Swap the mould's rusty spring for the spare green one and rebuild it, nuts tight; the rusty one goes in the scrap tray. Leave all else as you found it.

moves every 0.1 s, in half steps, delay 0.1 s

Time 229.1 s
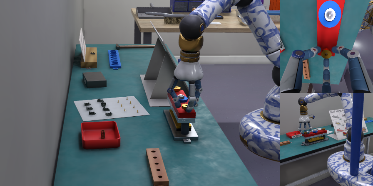C520 R535630579500600500600500499035t500474647i522513646m478513647e582550643

R501500498500382500500
R500500500500382500500
R500500500502390501500
R500500500500432500500
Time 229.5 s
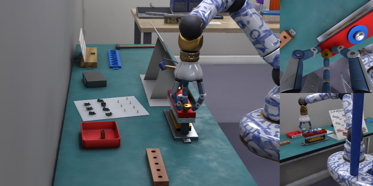C520 R535630579500600500572500570035t500474647i522513646m478513647e575557649

R500500500500476500500
hold
hold
R500500500500502500500t500503500i498499500m502499500
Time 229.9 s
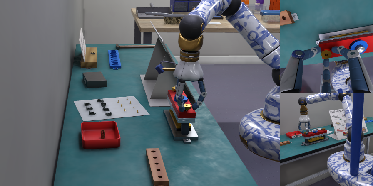C520 R535630579500600500556500583035t500474647i522513646m478513647e575558649

R500500500500512500500t500505500i496498500m504497500e499502502
R502500501500550500500t500505500
R500500500500592500500t500501500i499500500m501499500
R500498500500614500500t500504498i496497498m505497497
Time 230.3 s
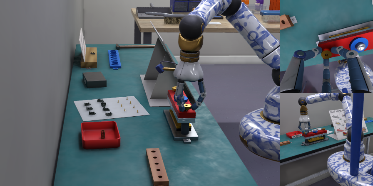C520 R535630579500600501582500557027t500478647i519511646m481511647e577555647

R500498500498618499500t500509496i490494495m511494494
R500500500498618499500t500513494i485491492m516491492
R500500500500620500500t500511495i485493493m514490493
R500498500500620500500
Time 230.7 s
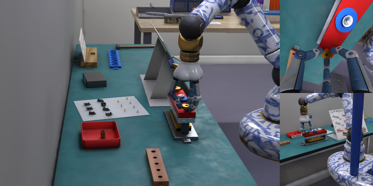C520 R535630579500600500599500484023t500481645i518509645m484511645e584548641

R500498500500620500500i485494493e526480474
R500498500500618500500m512490493
R500498500500620500500
R500498500500620500500
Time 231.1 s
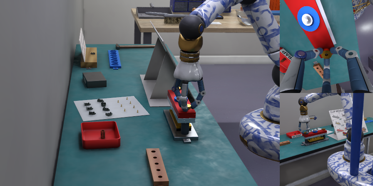C520 R536630579500600500549500413023t500481646i518509645m484511646e590544635

R500498500500620500500
R500498500500620500500
R500498500498620499500e514494485
R500498500498620499500
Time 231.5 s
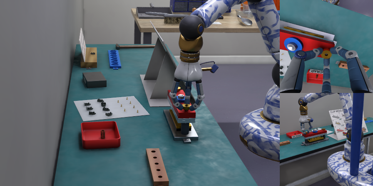C520 R536630579500600500451500413023t500481646i518509645m483510646e594542630

R500498500500618500500
R500498500500620500500
R499498502500620500500
R499498502500620500500
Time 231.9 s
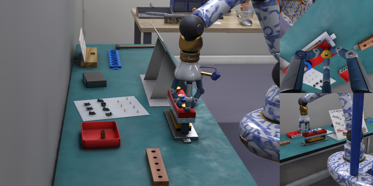C520 R536631579500600500404500472023t500481646i518509645m483510646e596541626

R500498500500620500500
R500498500500620500500
R499498502500620500500
R501498502500618500500
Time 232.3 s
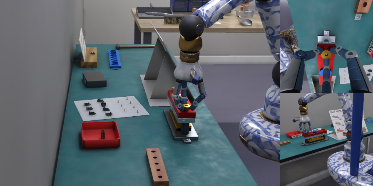C520 R535631579500600500419500558023t500481646i517509645m483510646e598541623

R501498502500618500500e505498495
R502498501500620500500
R502498501500620500500i485495493m512490492
R502498501500620500500
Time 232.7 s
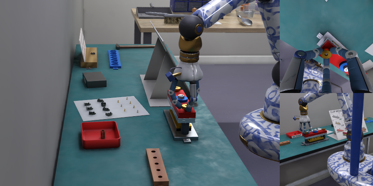C520 R535631579501600500494500600023t500481646i518509645m483510646e600541621

R500498500500612500500
R500498500500570500500
R502498501500526500500
hold
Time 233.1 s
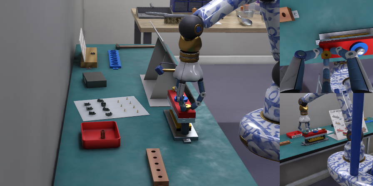C520 R535631579500600500555500584023t500481646i517510645m483510645e601540620

hold
R502498501500498500500t500508497i489495495m510493495
R500498500500488500500t500503499i496498499m503497499
R500498500500450500500t500499500i501500500m499500500
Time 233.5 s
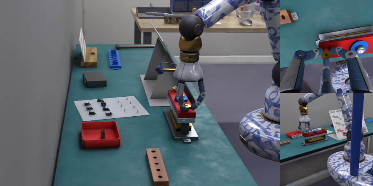C520 R535631579500600500552500585024t500480646i517510646m482510646e601540620

R502498501500408500500t500499500i501501500m499501500
R502498501500386500500t500498500i502501500
R500500500499382502500m499502500
R500500500499382502500e491502516
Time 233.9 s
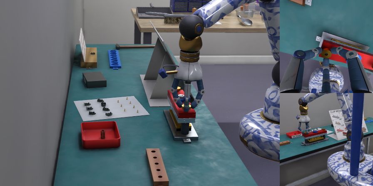C520 R536630579500600500478500598028t500478646i519512646m481511646e600540621

R500500500502382501500
R500500500502380501500
R500500500500380500500
R499498502500382500500t500498500i501500500m499500500
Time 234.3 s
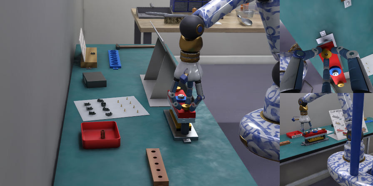C520 R536630579500600500415500553029t500478646i519512646m480512646e598541624

R499500502500382500500
R500500500500380500500
R500500500500380500500i501501500e484506519
R500500500502382501500t500499500m499501500
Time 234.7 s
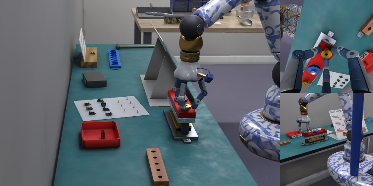C520 R536630579500600500410500457032t500476646i520512646m479512646e596542627

R500500500502380501500i501501500
R501500498500380500500i501500501m499501501
R500498500500382500500
R499498502502380501500e479510523
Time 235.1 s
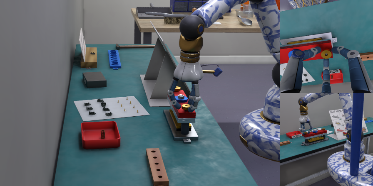C520 R536630579500600500466500406034t500475646i522513646m478513646e593543631

R500500500502380501500
R498500499500380500500
R500500500500380500500
R500500500500382500500
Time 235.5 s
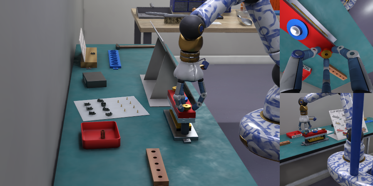C520 R535630579500600500553500415034t500475646i522512647m478513647e589545637

R500500500500382500500e471520529
R500500500500382500500
R502500501502382501500
R500500500502380501500
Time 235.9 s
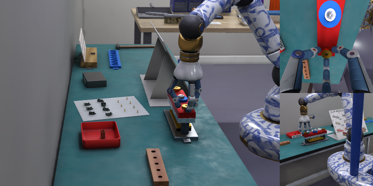C520 R535630579500600500599500487034t500475646i522512647m478513647e583550643

R500500500500380500500
R500500500500380500500e462538533
R500500500500390500500
R500500500500430500500
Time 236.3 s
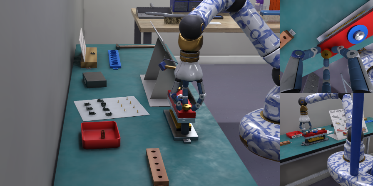C520 R535630579500600500565500576034t500475646i522512647m478513647e575557649

R500500500500476500500
hold
hold
R500500500500502500500t500502501i497498500m503498500
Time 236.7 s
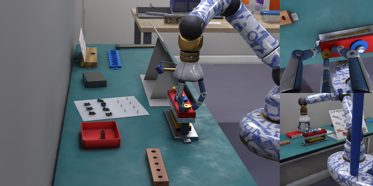C520 R535630579500600500556500583034t500475646i522512647m478513647e574558650

R500500500500512500500t500504501i495498500m505497500
R500500500500550500500t500505500i496498500
R502498501500592500500t500503498i496498498m504498498
R500498500500614500500t500502499i499499499m502498499
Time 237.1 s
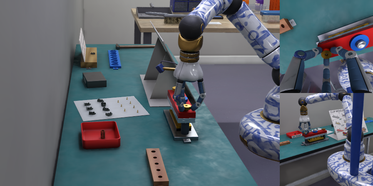C520 R535630579500600500582500557026t500479647i518510647m482511647e577555647

R500500500500616500500t500502500
R500500500500618500500t500503499i494498498m505496498
R500500500500620500500t500508497i487494495m512493495
R500500500500618500500t500512494i483491491m517489491
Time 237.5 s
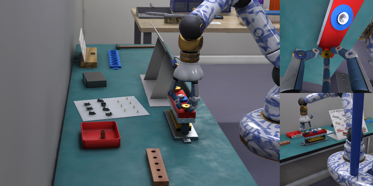C520 R536631579500600500596500472024t500480646i517509646m483511647e584548640

R500498500500618500500t500511495i485491492m515490492e525482476
R500498500500620500500t500510496i486492493m513490493
R499498502500618500500t500509496i487493494m512491493
R499498502500620500500i488493494m511491493
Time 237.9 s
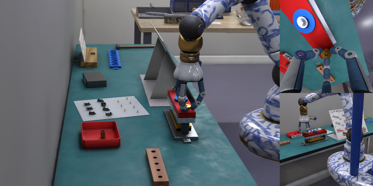C520 R536631579500600500539500408023t500480646i517509646m484511646e590545635

R499498502500620500500m511491494
R499498502500618500500t500508496i489493494m510491494
R499498502500620500500i488493494
R500498500500620500500t500509496e512494487
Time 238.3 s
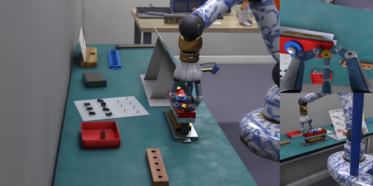C520 R535631579500600500452500412023t500480646i517509646m484511646e594542629

R502498501500620500500t500511496i486492493m513489493
R501498502500620500500t500512495i485492492m514489492
R502498501500620500500
R502498501500618500500t500511495m513489492
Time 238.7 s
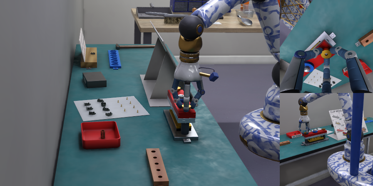C520 R535631579500600500401500483023t500480646i517509646m484511646e596541626

R502498501500620500500t500510495i487492493m512490493
R502498501500620500500t500509496i488493494m511490494
R500498500500618500500
R500498500500620500500
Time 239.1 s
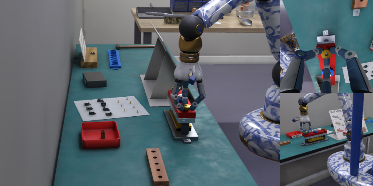C520 R535631579501600500425500566023t500480646i517509646m483511646e598541623

R500498500500620500500t500510496m511490493
R502498501499620502500
R500498500499618502500e507498496
R500498500498618499500
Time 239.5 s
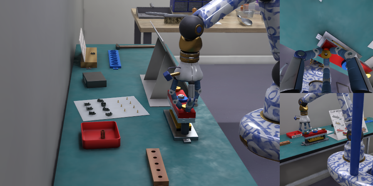C520 R536631579500600500516500599023t500480646i517509646m483510646e600540621

R500498500498612499500t500510496i489493495m511491494
R500498500500570500500
R500498500500526500500
Rt500509496i491493495m510491494
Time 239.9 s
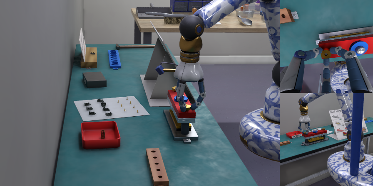C520 R536631579500600500555500583023t500480646i517509646m483510646e601540620

Rt500508496
Ri492493496m509492495
hold
Rt500504499i496497498m505496498
R498498499500498500500t500501500i499500500m501500500
R498498499500472500500t500499500i501501500m499500500
R500500500500428500500t500498500i501501500m499501500
R500500500502394501500i502500499m499501499
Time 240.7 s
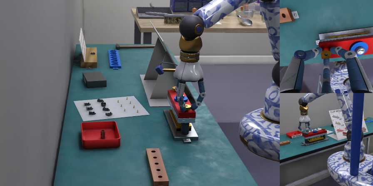C520 R535631579500600500541500591027t500478646i518511647m481511647e600540620

R500500500502384501500t500497500i502500500m498501500
R500500500500382500500i502501500m498501500
R500498500500380500500t500499500
R500498500500380500500i502501500m498501500e491502518
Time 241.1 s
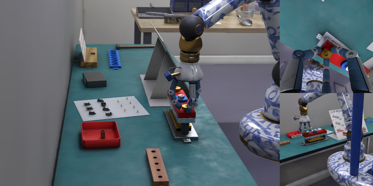C520 R535631579500600500457500590031t500475646i520511647m480512647e599541622

R500500500500380500500i502501500
R499500502500380500500t500499500
R502500501500380500500i501501500
R500500500500382500500
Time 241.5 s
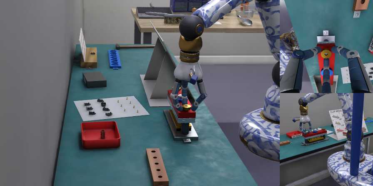C520 R536631579500600500401500511034t500475647i522512647m478513647e597541625

R500500500500382500500
R500500500502380501500
R500498500502382501500e484506519
R500498500500382500500
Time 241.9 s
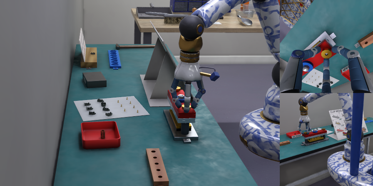C520 R536631579500600500429500430035t500474647i522512647m478513647e595542629

R500500500500382500500
R501500498500380500500
R500500500500380500500
R499500502500380500500e478512527
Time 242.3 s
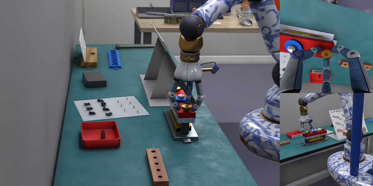C520 R535631579500600500499500400035t500474647i522512647m478513647e592543633

R500500500502382501500
R500500500502382501500
R500500500500380500500
R500500500500382500500
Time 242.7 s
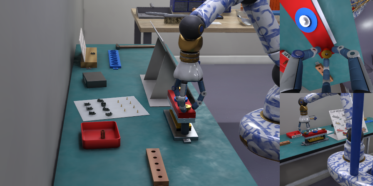C520 R536631579500600500578500437035t500474647i522512647m478513647e587547638

R500500500500382500500e468526533
R500500500500382500500
R499500502500382500500
R500500500500382500500
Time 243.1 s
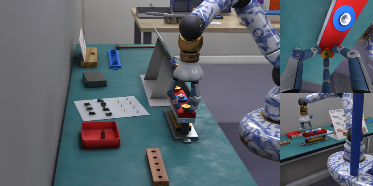C520 R535631579500600500598500521035t500474647i522512647m478513647e580552645

R500500500500382500500
R500500500500408500500
R500500500500456500500
R500500500500488500500
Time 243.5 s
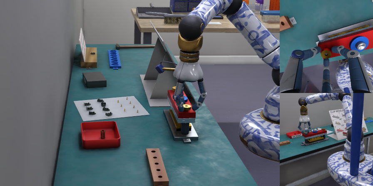C520 R535631579500600500558500582035t500474647i522512647m478513647e575558649

hold
hold
R500498500500504500500t500505500i496498500m505497500
R500498500500512500500
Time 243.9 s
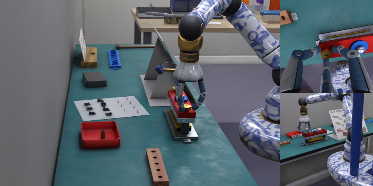C520 R535631579500600500556500583035t500475647i522512647m478513647e575558649

R500500500500550500500t500505500i496498500
R500500500500592500500t500501499i497499499m503498498
R500500500500614500500t500507496i491495495m511494494e529470477
R500500500500618500500t500514493i483490490m518489489
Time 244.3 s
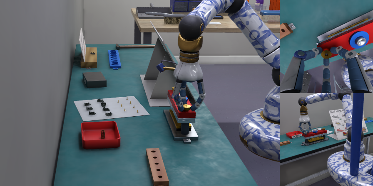C520 R535631579500600500588500548026t500479646i518510646m482511647e579553645

R500500500500620500500t500517492i478488486m522486486
R501498498500620500500i478490487
R500498500500618500500t500515493
R500498500500620500500
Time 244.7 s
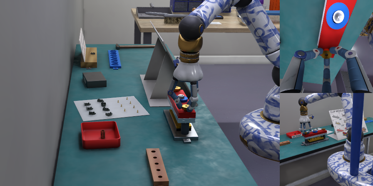C520 R535631579501600500592500461022t500482645i518508645m484511645e586547639

R501498498500618500500
R501498498500620500500i478492488e521486477
R500498500500618500500
R500498500500618500500
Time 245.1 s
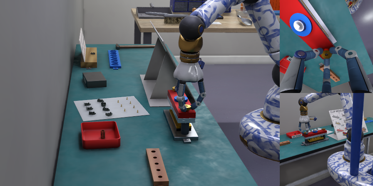C520 R536631579500600500527500404022t500482645i518508645m484511645e591544633

R500498500500618500500
R498498499500620500500
R498498499500620500500
R500498500498620499500i477493488m520485487
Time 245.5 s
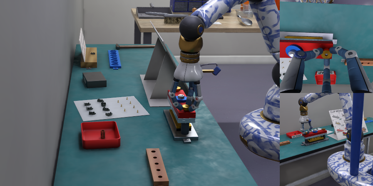C520 R536631579500600500433501425022t500481645i517508645m484511645e595542628

R500498500498620499500
R499498502500620500500e509498490
R499498502500620500500
R499498502500620500500
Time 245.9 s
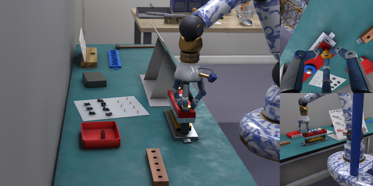C520 R536631579500600500400500494022t500481645i517509645m483510645e597541625

R499498502500620500500
R499498502500620500500
R501498502500620500500
R501498502500620500500
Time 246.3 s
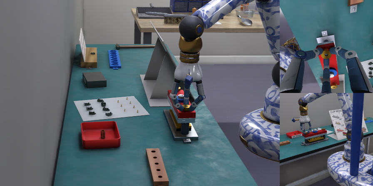C520 R535631579500600500441500581022t500481645i517509645m483510645e599541622

R501498502500620500500
R501498502500620500500
R501498502500620500500
R502498501500610500500
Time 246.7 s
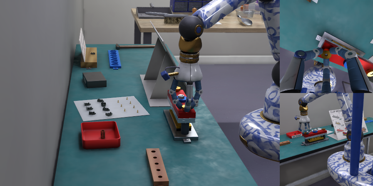C520 R535631579500600500516500599022t500481645i516508645m483510646e600541620

R502498501500570500500
R502498501500524500500i478494488
R502498501500504500500
Rt500514493i480495490m520488488
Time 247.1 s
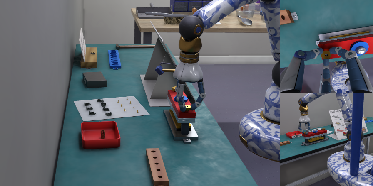C520 R535631579500600500556500583022t500481645i516509645m483510646e601540619

Rt500511495i485495493m516490491
R502498501500498500500t500504499i495498498m506497498
R502498501500492500500t500499500i501500500m499500500
R502498501500474500500t500499500m499501500e495500509
